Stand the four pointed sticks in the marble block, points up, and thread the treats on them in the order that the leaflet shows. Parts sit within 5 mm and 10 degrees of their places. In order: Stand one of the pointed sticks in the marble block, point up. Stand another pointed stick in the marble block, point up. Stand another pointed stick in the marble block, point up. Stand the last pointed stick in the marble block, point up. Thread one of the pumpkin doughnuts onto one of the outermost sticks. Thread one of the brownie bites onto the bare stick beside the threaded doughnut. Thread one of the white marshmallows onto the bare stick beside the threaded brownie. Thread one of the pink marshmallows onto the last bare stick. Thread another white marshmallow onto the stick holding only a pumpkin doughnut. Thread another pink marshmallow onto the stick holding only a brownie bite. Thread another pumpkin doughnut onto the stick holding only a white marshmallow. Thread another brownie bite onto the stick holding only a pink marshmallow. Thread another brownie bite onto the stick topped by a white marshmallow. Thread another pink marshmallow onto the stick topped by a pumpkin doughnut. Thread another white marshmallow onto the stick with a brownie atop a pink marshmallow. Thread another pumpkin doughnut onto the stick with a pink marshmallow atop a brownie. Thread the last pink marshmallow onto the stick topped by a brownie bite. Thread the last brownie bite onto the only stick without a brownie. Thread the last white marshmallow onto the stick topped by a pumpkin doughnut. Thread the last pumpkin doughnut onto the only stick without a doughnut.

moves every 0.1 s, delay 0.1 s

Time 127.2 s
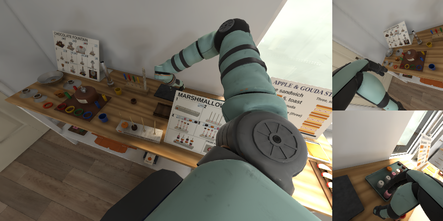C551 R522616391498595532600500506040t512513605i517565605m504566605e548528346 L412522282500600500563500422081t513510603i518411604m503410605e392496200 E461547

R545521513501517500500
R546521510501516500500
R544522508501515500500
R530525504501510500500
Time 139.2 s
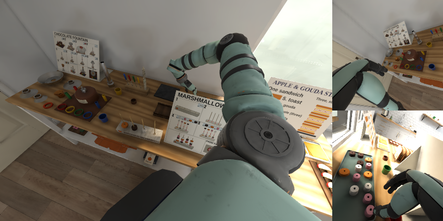C551 R546620387524595522568499427040t513513605i518566606m503566605e553537347 L411522282500600500563500422081t513510603i518411604m503410605e391497200 E461547

R521533502501511501500
R510529500501505501500
R504517499
hold
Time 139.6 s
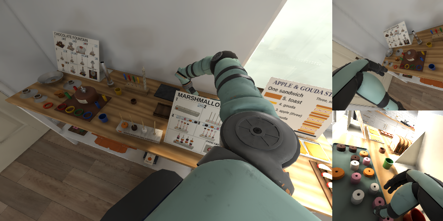C551 R555635388527595517554500416040t513513605i518566606m503566605e552549348 L411522282500600500563500422081t513510603i518411604m503410605e391497200 E461547

hold
hold
R499498499500500500500
hold
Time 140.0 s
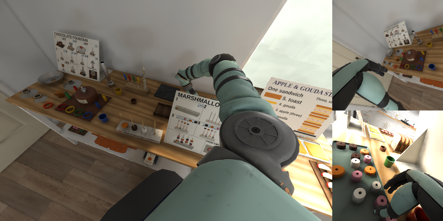C551 R556637388527595518554500416040t513513605i518566606m503566605e552551348 L411522282500600500563500422081t513510603i518411604m503410605e391497200 E461547

R500502497t500508499i500494499m500495500
R501509493
R502513492i500494500
R502515493t500504500i500496500m500496500
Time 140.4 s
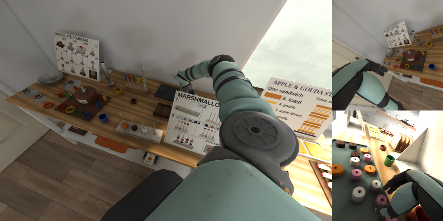C551 R556639387527595518554500416032t513518604i518562605m503562605e552552348 L411522282500600500563500422081t513510603i518411604m503410605e391497200 E461547

R501512496t500503500i500496500m500496500
R500507498t500503500i500495500m500496500
Rt500503500i500495500m500496500
R500499498t500501500i500495500m500496500
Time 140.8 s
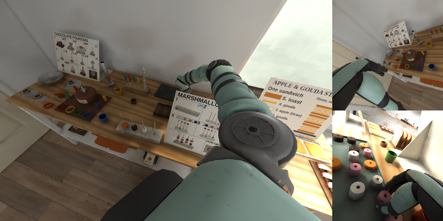C551 R556645386527595517554500416023t513522604i518557605m503558605e552556348 L411522282500600500563500422081t513510603i518411604m503410605e391497200 E461547

Ri500499500m500501500
Rt500505499i500498499m500500499
R500492499m500501500
R500480499t500506499i500497499m500498500
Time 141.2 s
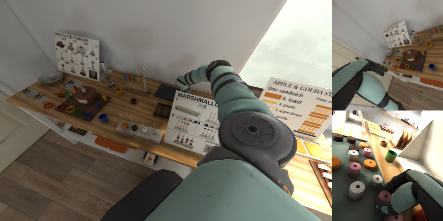C551 R556645386527595518554500416021t513522604i518555605m503557605e552556348 L411522282500600500563500422081t513510603i518411604m503410605e391497200 E461547

R491473498
R475473496500498500500t501504499i499496499
R461478495500496499500t501505499
R452486495500496499500m500498499
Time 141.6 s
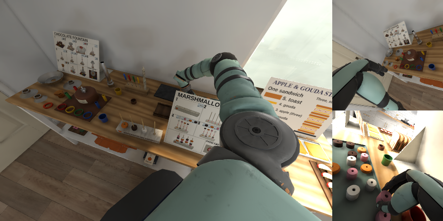C551 R551636385527595518555501417020t512524604i518555605m503556605e552548348 L411522282500600500563500422081t513510603i518411604m503410605e391497200 E461547

R447491495499495500500
R446491494499495500500
R448489491500494500500
R450486487500492500500
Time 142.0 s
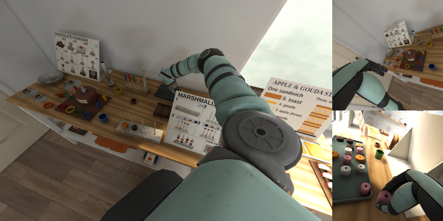C551 R529631383526595519561499421019t513524604i517555605m503556605e539547349 L411522282500600500563500422081t513510603i518411604m503410605e392497200 E461547

R454481480500490500500
R458476475500487501500
R463472470500485501500
R469470467500485500500
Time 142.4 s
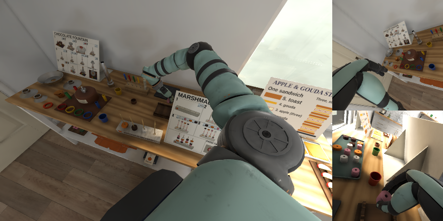C551 R508624376522595524573500432019t513524604i517554605m503556605e529541348 L412522282500600500563500422081t513510603i518411604m503410605e392496200 E461547

R474469464500484500500
R479468461499483500500
R485471456499482500500
R492477452499482500500
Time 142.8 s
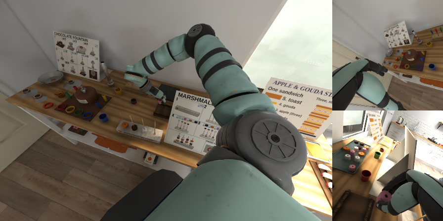C551 R496611361515594529588500452019t513524604i517554605m503556605e525529345 L412522282500600500563500422081t513510603i518411604m503410605e392497200 E461547

R501482449499483499500
R508487448499483499500
R511491453499485500500
R510494462499489500500
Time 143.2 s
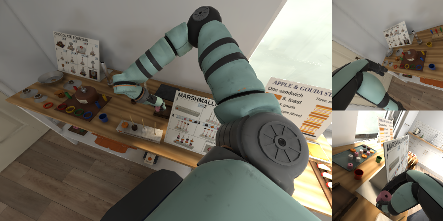C551 R495603339507594533598500478019t513524604i517554605m503556605e525521343 L412522282500600500563500422081t513510603i518411604m503410605e392497200 E461547

R507496475499493499500
R504498489
hold
R501500499499500500500
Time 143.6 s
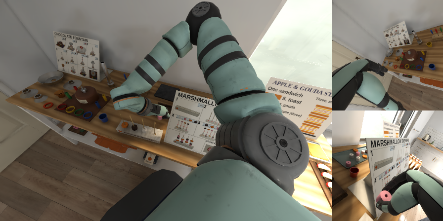C551 R497601328504594533600500490019t513524604i517554605m503556605e523520342 L411522283500600500563500422081t513510603i518411604m503410605e392497200 E461547

hold
R497499498
R490500496
R486502496
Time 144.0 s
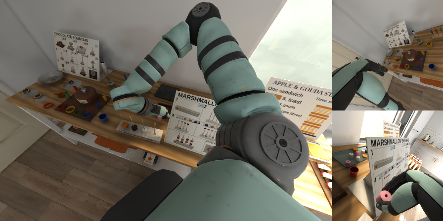C551 R497601328504595532600500490019t513524604i517554605m503556605e522520342 L411522282500600500563500422081t513510603i518411604m503410605e392497200 E461547

R487504497
R492505497
R498505498t499504499
R501505499
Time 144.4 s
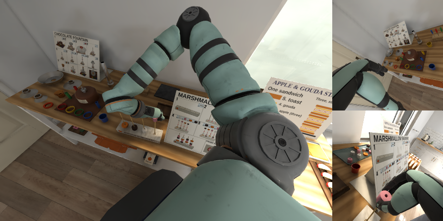C551 R491604326504595532600499490019t513524604i517554605m503556605e517522341 L411522282500600500563500422081t513510603i518411604m503410605e392497200 E461547

R501506500
R501504500
R501501499
hold
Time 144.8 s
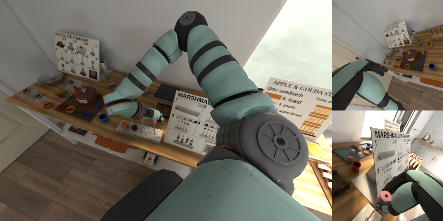C551 R491606327504595532600499490019t512524604i517554605m503556605e516524342 L412522282500600500563500422081t513510603i518411604m503410605e392497200 E461547

hold
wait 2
R501509500
R500521500501500500500
R500529499t501504499
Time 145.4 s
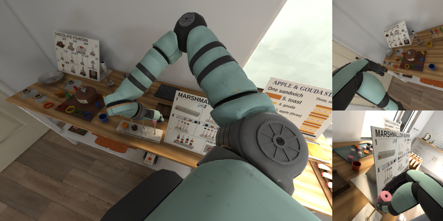C551 R491608327504595532600499490019t512524604i517554605m503556605e516526342 L411522282500600500563500422081t513510603i518411604m503410605e392497200 E461547

R500534499
R500537499500500501500
R500536499
R500532499
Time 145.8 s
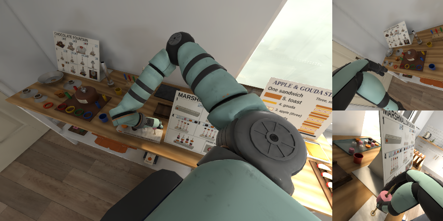C551 R491623326504594533600499490019t512524604i517554605m503556605e511537342 L412522282500600500563500422081t513510603i518411604m503410605e392497200 E461547

R500528499
R500520499
R501513499
R501506499
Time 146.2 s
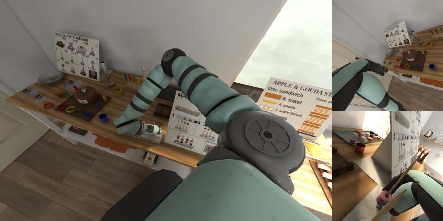C551 R490636326504594533600499490019t512524604i517554605m503556605e508547342 L412522282500600500563500422081t513510603i518411604m503410605e392497200 E461547

hold
hold
hold
hold
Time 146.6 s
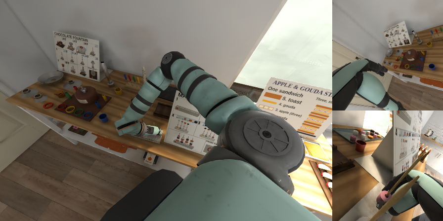C551 R490638326503594533600500490019t512524604i517554605m503556605e508549342 L412522282500600500563500422081t513510603i518411604m503410605e392497200 E461547

Rt501502500i500499500m500499500
R501500500t501500500i500499500m500499500
Rt500499500i500501500m500501500
R501498499t500498500i500502500m500502500
R501490499t499498500i500503500m500503500
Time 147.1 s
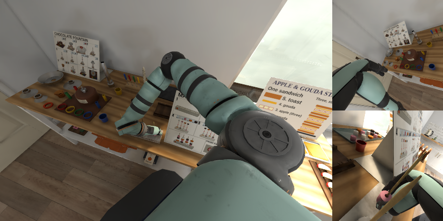C551 R490638326503594533600500490020t513523604i517555605m503556605e508549342 L412522282500600500563500422081t513510603i518411604m503410605e392497200 E461547

R501479498t500497500i500503500m500504500
R501466498t500492500i500508500m500508500
R501455499t500492500i500508500
R500449499
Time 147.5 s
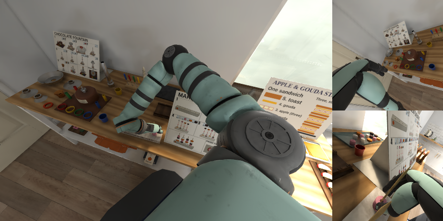C551 R491630326503594533600500490028t512519604i517559605m503561605e510542342 L412522282500600500563500422081t513510603i518411604m503410605e392497200 E461547

R500447500
R500450509500503499500
R500455521500506499500
R500466535499509499500
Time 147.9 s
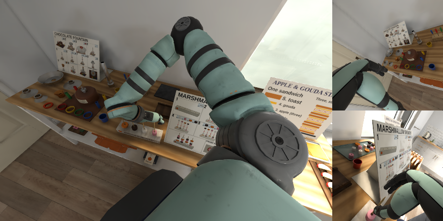C551 R490608328503594533599500489039t512513604i517565605m503565605e515525342 L412522282500600500563500422081t513510603i518411604m503410605e392497200 E461547

R500477546500511500500
R502484552500512500500
R506489553500512500500
R513497551501510500500
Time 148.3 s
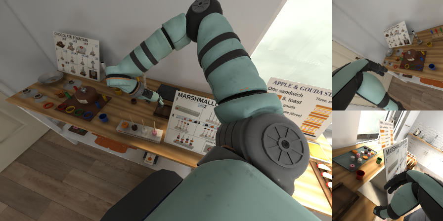C551 R490597346509595531596500473040t512513604i517565605m503565605e523517341 L411522283500600500563500422081t513510603i518411604m503410605e392497200 E461547

R520504549501508500500
R525511546501506500500
R529517543501504500500
R533519539501503500500
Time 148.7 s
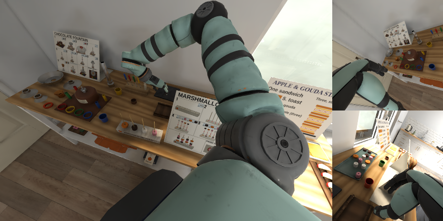C551 R498599368513595529592500461040t512513604i517565605m503565605e528520343 L412522282500600500563500422081t513510603i518411604m503410605e392497200 E461547

R536520536501503500500
R540520531501502500500
R543521526501502500500
R546521520
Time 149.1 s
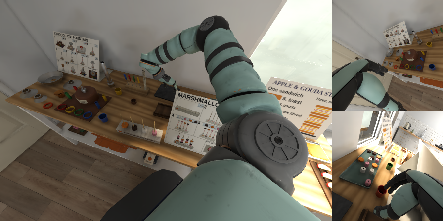C551 R513608383514595528590500456040t512513604i517565605m503565605e534527346 L412522282500600500563500422081t513510603i518411604m503410605e392497200 E461547

R548520515501501500500
R550519511
R550519508e529513500
R550519507501500500500e532517499
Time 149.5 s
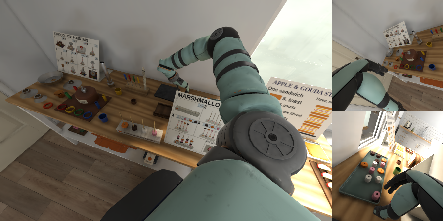C551 R533617391514595528589500455040t512513604i517565605m503565605e546532347 L412522282500600500563500422081t513510603i518411604m503410605e392497200 E461547

R550519507e529517498
R549519508
R546519507
R532523504
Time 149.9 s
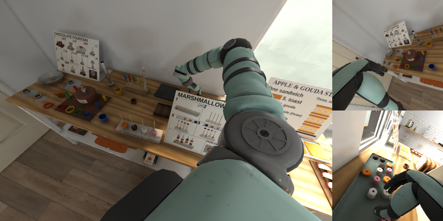C551 R555627395514595528589500454040t512513604i517565605m503565605e558539346 L412522282500600500563500422081t513510603i518411604m503410605e391497200 E461547

R515525501
R504516499
R500504499
hold
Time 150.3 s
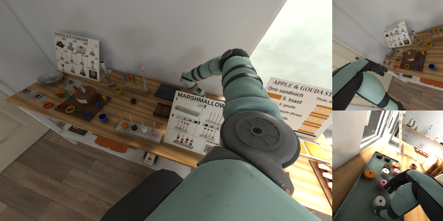C551 R564637397514595528589500454040t512513604i517565605m503565605e560546346 L411522282500600500563500422081t513510603i518411604m503410605e391497200 E461547

R500498498500501500500
hold
hold
hold
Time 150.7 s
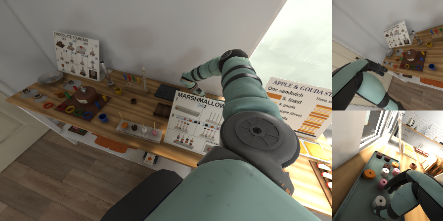C551 R564637397515595528589500454040t512513604i517565605m503565605e560546347 L411522282500600500563500422081t513510603i518411604m503410605e391497200 E461547

hold
R499497498
R499496498
R499497498
hold
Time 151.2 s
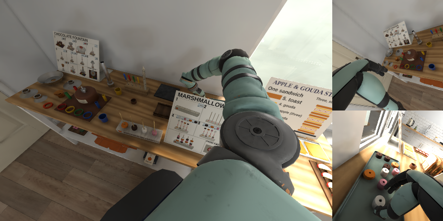C551 R564637397515595528589500454040t512513604i517565605m503565605e560546347 L411522282500600500563500422081t513510603i518411604m503410605e391497200 E461547

hold
R502505497t501503500i500498500m500498500
R505513496t501506500i500495500m500495500
R504516497
R502515498501499500500t500505500i500495500m500496500
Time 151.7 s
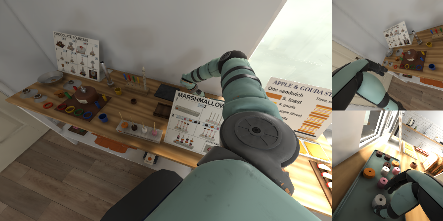C551 R565640396515595528589500454036t513515604i517563605m503563605e559548347 L411522282500600500563500422081t513510603i518411604m503410605e391497200 E461547

R501510498t500504500i500495500m500496500
R500504498t500504500i500495500m500496500
Rt500504500i500495500m500496500
Rt500501500i500499500m500496500
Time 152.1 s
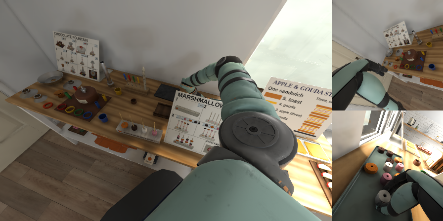C551 R565645396515595529589500454025t513521604i517557605m503558605e558552347 L411522282500600500563500422081t513510603i518411604m503410605e391497200 E461547

Rt500499500m500496500
R500496499i500501500m500496500
R500486499t500503500i500498500m500501500
R498476500t500507499i500496499m500501500
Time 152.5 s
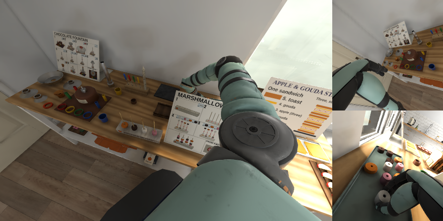C551 R565645396515595529589500454023t513520605i517557605m503554605e559551347 L411522282500600500563500422081t513510603i518411604m503410605e391497200 E461547

R485473503500498500500
R470475508500496500500m500498499
R459482513500495500500
R452489516500494499500
